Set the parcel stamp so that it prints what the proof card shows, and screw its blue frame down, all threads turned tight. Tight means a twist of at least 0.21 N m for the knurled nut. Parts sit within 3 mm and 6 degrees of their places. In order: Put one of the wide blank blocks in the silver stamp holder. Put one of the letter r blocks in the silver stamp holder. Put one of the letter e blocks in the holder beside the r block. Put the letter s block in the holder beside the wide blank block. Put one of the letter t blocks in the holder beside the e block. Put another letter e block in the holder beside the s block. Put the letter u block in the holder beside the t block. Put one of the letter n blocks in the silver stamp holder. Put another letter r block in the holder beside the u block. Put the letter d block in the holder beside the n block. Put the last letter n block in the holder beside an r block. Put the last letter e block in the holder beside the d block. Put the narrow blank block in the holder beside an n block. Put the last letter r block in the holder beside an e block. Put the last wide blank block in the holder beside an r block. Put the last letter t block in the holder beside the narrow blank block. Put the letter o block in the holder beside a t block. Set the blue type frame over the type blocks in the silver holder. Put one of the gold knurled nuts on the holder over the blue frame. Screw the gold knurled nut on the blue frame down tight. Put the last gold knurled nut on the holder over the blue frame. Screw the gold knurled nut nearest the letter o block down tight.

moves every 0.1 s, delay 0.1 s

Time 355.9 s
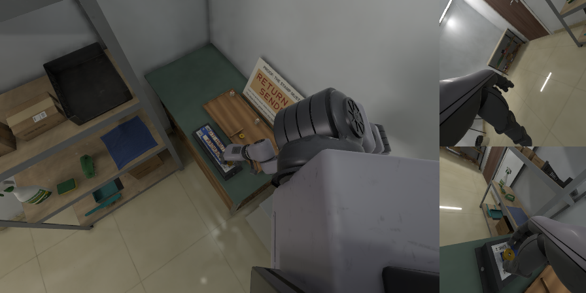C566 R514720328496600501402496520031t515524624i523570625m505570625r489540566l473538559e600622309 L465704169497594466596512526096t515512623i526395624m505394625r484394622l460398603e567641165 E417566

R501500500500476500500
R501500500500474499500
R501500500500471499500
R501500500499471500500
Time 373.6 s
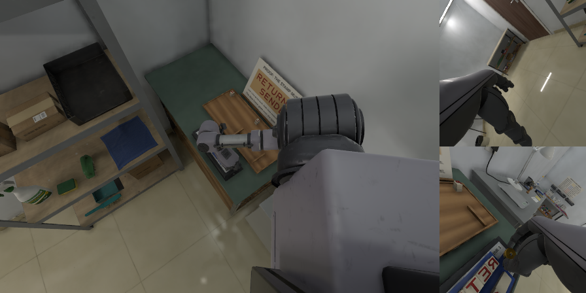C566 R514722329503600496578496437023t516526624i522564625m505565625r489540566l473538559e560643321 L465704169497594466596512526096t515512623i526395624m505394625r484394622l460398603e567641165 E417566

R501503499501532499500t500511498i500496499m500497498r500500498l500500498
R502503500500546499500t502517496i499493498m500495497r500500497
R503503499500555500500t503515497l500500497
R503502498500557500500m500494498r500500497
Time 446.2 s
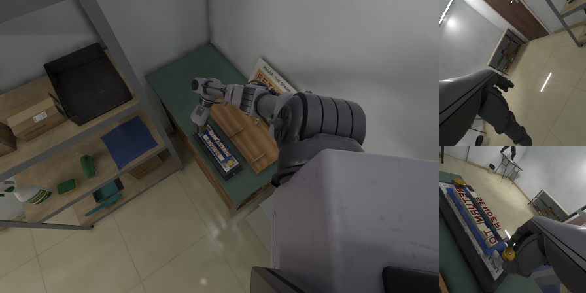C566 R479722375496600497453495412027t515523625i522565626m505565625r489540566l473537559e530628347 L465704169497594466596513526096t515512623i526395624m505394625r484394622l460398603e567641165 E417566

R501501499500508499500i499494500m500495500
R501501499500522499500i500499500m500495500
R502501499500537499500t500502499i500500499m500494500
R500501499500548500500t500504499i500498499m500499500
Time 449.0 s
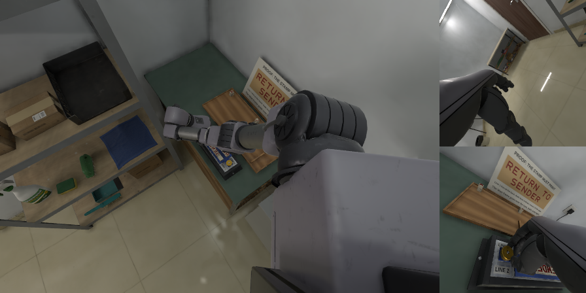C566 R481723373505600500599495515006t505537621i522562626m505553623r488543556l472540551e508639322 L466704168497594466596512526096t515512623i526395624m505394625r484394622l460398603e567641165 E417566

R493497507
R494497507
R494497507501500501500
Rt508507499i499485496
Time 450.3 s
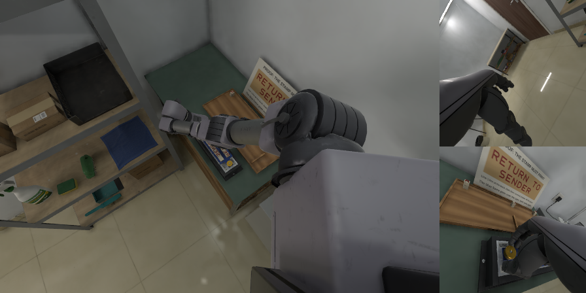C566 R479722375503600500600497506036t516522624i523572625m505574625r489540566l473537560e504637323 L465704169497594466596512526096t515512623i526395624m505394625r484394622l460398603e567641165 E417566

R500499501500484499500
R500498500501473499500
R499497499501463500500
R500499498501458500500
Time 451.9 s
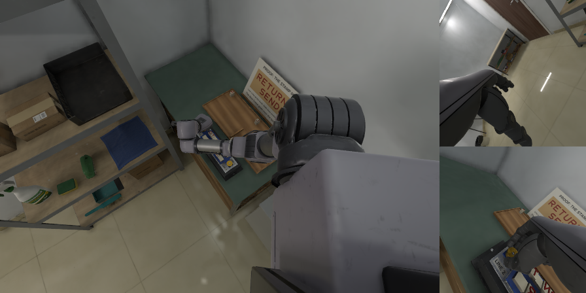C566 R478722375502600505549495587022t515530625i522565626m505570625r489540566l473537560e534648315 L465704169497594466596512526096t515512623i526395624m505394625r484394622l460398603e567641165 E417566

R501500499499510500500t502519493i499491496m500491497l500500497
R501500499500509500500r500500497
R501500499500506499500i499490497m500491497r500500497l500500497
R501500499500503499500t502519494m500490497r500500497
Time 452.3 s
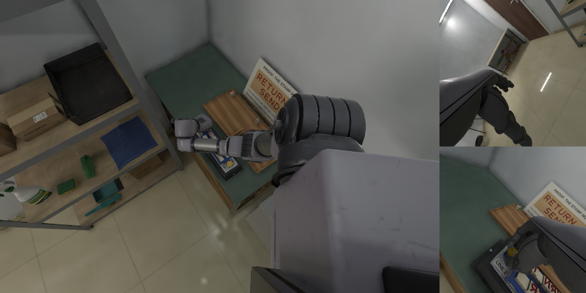C566 R478723375502600504559495580019t515533624i522564625m505569625r489540563l473537557e530647316 L465704169497594466596512526096t515512623i526395624m505394625r484394622l460398603e567641165 E417566

Rt503521492i499488496m500489496l500500498
R501500499t503524491i499487496m500487496r500500497l500500498
Rl500501498
Rr500501497l500501498
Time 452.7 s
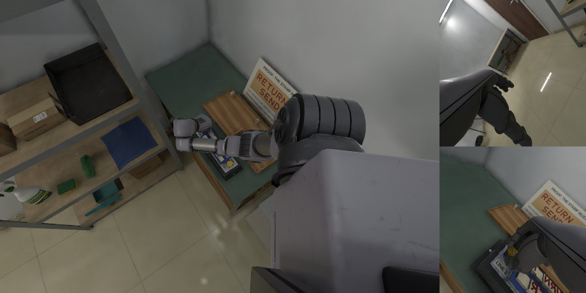C566 R478723375503600504561495579018t515533624i522563625m505569625r489540560l473537555e529647316 L465704169497594466596512526096t515512623i526395624m505394625r484394622l460398603e567641165 E417566

Rl500501498
R501500499500505500500
R502500498500512500500r500501499l500501499
R502501498499516500500
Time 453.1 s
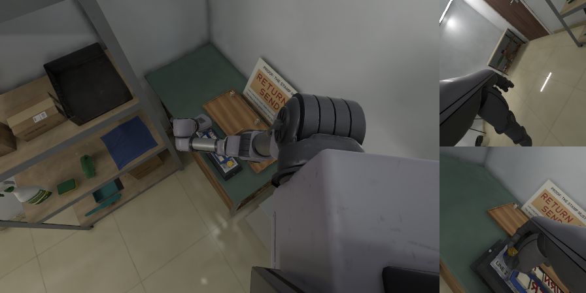C566 R478723375503600505565495575018t515533624i522563625m505568625r488541557l473538552e527647316 L465704169497594466596512526096t515512623i526395624m505394625r484394622l460398603e567641165 E417566

R503501498499517500500
R503501497499516500500r500501499l500501499
R502501497500515499500
R502501497500515499500
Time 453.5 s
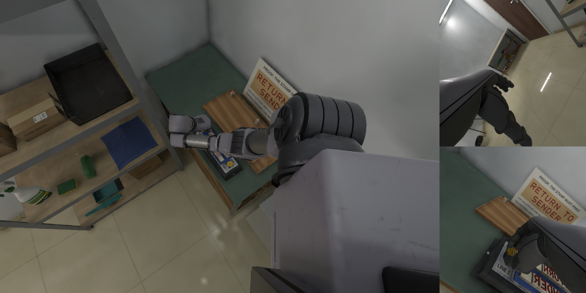C566 R479723375503600504580496560018t516533624i522564625m505568625r488542556l472539552e522646317 L465704169497594466596513526096t515512623i526395624m505394625r484394622l460398603e567641165 E417566

R502501496499515500500
R502501496499513500500
R502501496499513500500
R501501496499512500500
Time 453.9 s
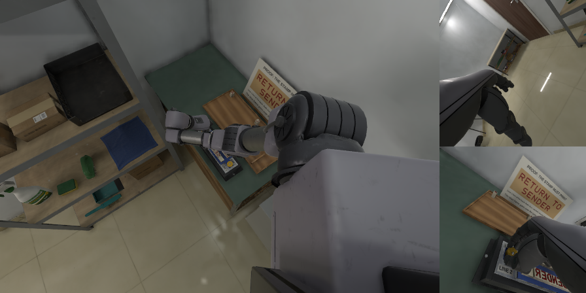C566 R479723375503600503590496543018t516533624i522564625m505568625r488543556l472540551e515643319 L465704169497594466596512526096t515512623i526395624m505394625r484394622l460398603e567641165 E417566

R501501496499510499500
R501501495499507499500t500523491m500488495
hold
hold
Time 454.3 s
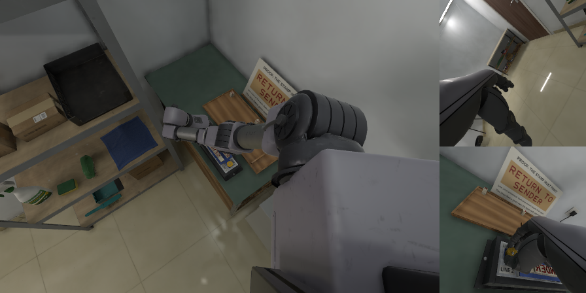C566 R479722375504600502596495529018t517533624i522564625m505568625r488543556l472540551e510641320 L465704169497594466596513526096t515512623i526395624m505394625r484394622l460398603e567641165 E417566

hold
Rt500516494i499491497m500492497
Rt500504499i500498499m500498499
Rt500499500i500501500m500501500
hold
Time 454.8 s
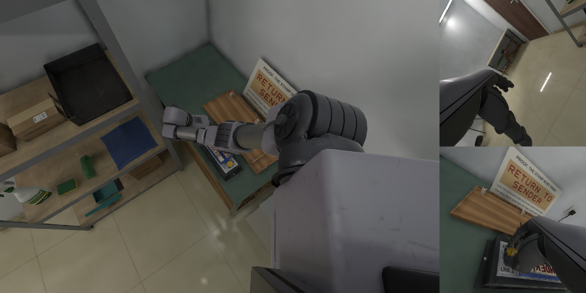C566 R479722375504600502596495529020t517532624i522565625m505569625r488543556l472540551e510641320 L465704169497594466596512526096t515512623i526395624m505394625r484394622l460398603e567641165 E417566

Rt499499500i500500499m500501500
Ri500499500m500501500
Rt499497500i500502500m500504500
Rt499493500i500504500m500504500r500499504l500499503
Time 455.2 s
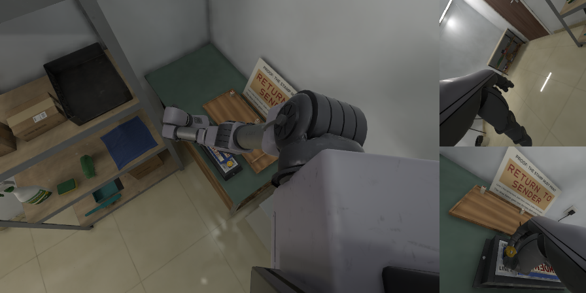C566 R479723374505600502596495528025t517530624i522568626m505570625r488543556l472540551e510641320 L465704169497594466596512526096t515512623i526395624m505394625r484394622l460398603e567641165 E417566

Rt498491499m500503500r500498506l501498505
Rt499495500m500500501r500497507l501498507
R500499501500497500500m500498500r500499506l500499505
R500498500500487500500r500500504l500500504
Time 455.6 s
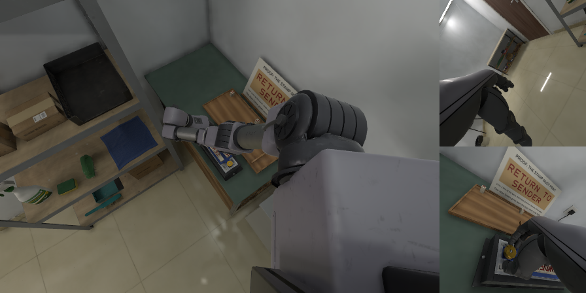C566 R479723374504600502596495529036t515522624i523571625m505573626r489540562l473538557e510641320 L465704169497594466596512526096t515512623i526395624m505394625r484394622l460398603e567641165 E417566

R501498500500475500500i500499500m500498500r500500503
R502500499500463500500m500499500
R501500499501457500500
R501501499501462500500
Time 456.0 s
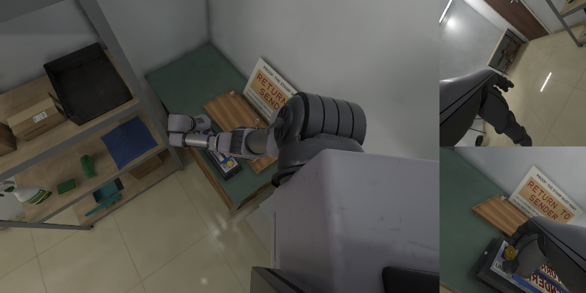C566 R479722374504600503575495566034t515522624i523571625m505571625r489540566l473538559e522645317 L465704169497594466596512526096t515512623i526395624m505394625r484394622l460398603e567641165 E417566

R500501500500472501500t500502500i500498500m500497500
R499501501500486501500t500505500i500495500m500495500
Rm500495500
Rt499505500i500495500m500495500
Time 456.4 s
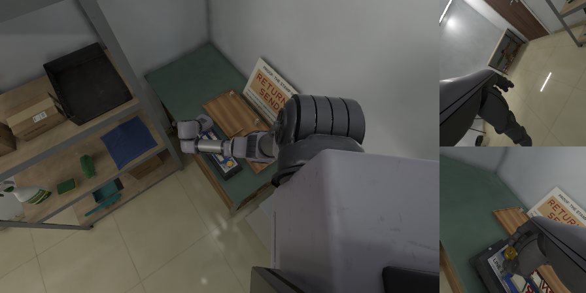C566 R479722374502600505549495587028t515525624i522568625m505568625r489540566l473538559e535648315 L466704169497594466596512526096t515512623i526395624m505394625r484394622l460398603e567641165 E417566

Rt500504500i500499500m500499500
Rt500504500
Rt500505499i500496499m500496499
Rt501515495i499490497m500490496r500501498l500500498
Rt502524491i499485495m500485494r500500497
Rt503525491l500500497
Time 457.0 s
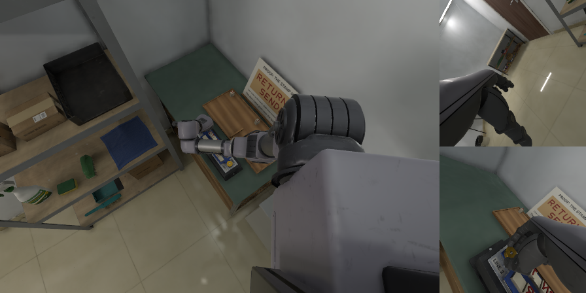C566 R479723374502600505549495587021t515530624i522565625m505566625r489540565l473538558e535648315 L465704169497594466596512526096t515512623i526395624m505394625r484394622l460398603e567641165 E417566

R499500499i499486496m500486494r500500497
Rt503524491r500500497l500500498
Rl500500498
Rr500500497l500500498
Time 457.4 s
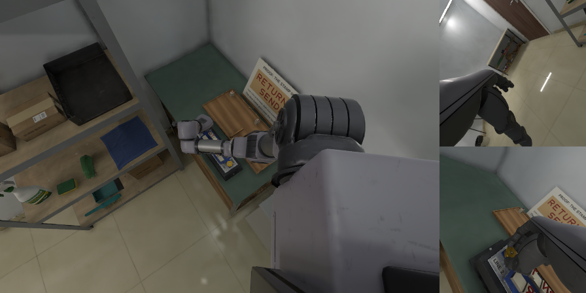C566 R479723374502600505549495587020t515531624i522565625m505566625r489540561l473538556e535648315 L465704169497594466596512526096t515512623i526395624m505394625r484394622l460398603e567641165 E417566

hold
R499500500500503500500r500501497l500501498
R499500500500508500500
R499500499500510500500
R500500499500509500500t504524491r500501499l500501498
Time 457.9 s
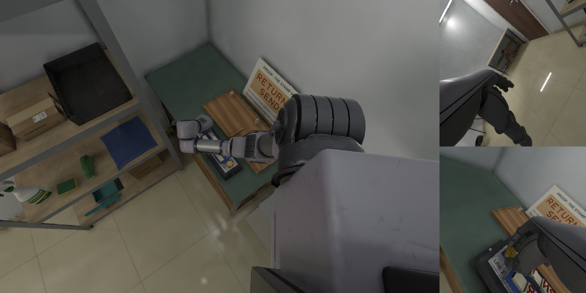C566 R479723374502600505554495584020t514531624i522565625m505566625r488541558l473539553e533648315 L466704169497594466596512526096t515512623i526395624m505394625r484394622l460398603e567641165 E417566

R500500499500506500500
hold
Ri499485495r500501499l500501499
hold
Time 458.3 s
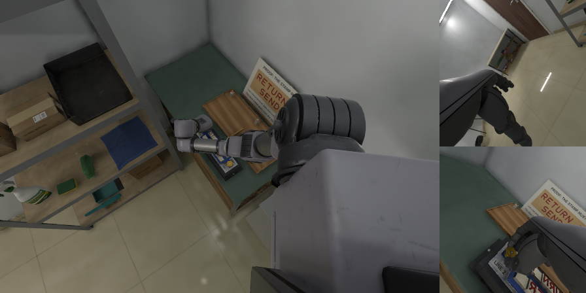C566 R479723374502600505561495579020t515531624i522565625m505566625r488542557l472540551e530647315 L465704169497594466596512526096t515512623i526395624m505394625r484394622l460398603e567641165 E417566

hold
R500500498499507500500
R500500498499515500500
R500501498500517500500
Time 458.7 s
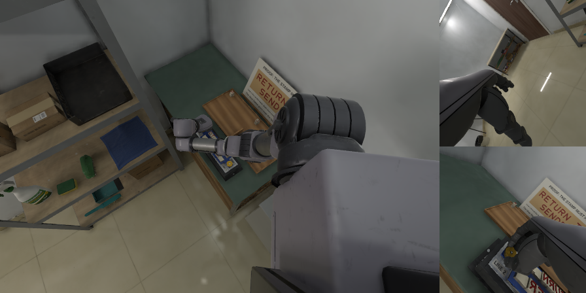C566 R479723374503600504566495575020t515531624i522565625m505566625r488543556l472540551e529647315 L465704169497594466596512526096t515512623i526395624m505394625r484394622l460398603e567641165 E417566

R500501497500517500500
R500500497499516500500
R500501497499515500500
R500501497499514500500
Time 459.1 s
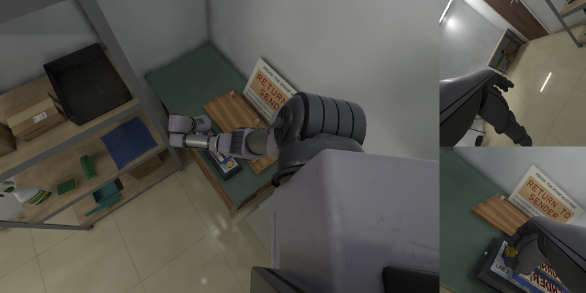C566 R479723374503600504584495554020t516531624i522565625m505566625r488543556l472540551e520645317 L465704169497594466596512526096t515512623i526395624m505394625r484394622l460398603e567641165 E417566

R500501497499514500500
R500501496499513500500
R499501496499512499500
R499501496499511499500
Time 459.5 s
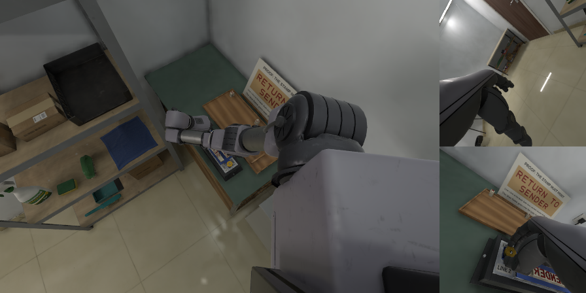C566 R479723374504600503593495537020t516531624i522566625m505565625r488543556l472540551e514643319 L466704169497594466596512526096t515512623i526395624m505394625r484394622l460398603e567641165 E417566

R499501496499510500500
hold
R499500496499502500500
Rt501523491m500486495
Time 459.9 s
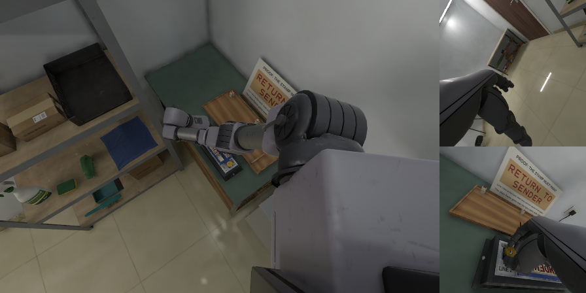C566 R479723374504600502596495529020t517531624i522566625m505565625r488543556l472540551e511641320 L466704169497594466596512526096t515512623i526395624m505394625r484394622l460398603e567641165 E417566

hold
Rt500518494i499488496m500490496
Rt500506498i500496499m500496498
R499501496t500499500i500501500m500500499
Rm500501500
Rt500499500
Rt500499500i500499500m500500499
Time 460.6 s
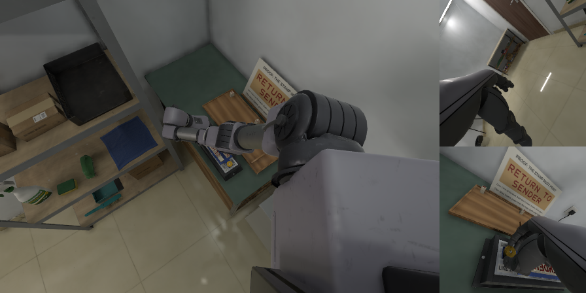C566 R479723374504600502596495529023t517530624i522569626m505567625r488543556l472540551e511641320 L465704169497594466596512526096t515512623i526395624m505394625r484394622l460398603e567641165 E417566

Rt500497500i500501499m500502499
Rt499494500i500503499m500505499r500499503l500499502
Rm500505500r500498506l500499504
Rm500502501r500497507l500499504
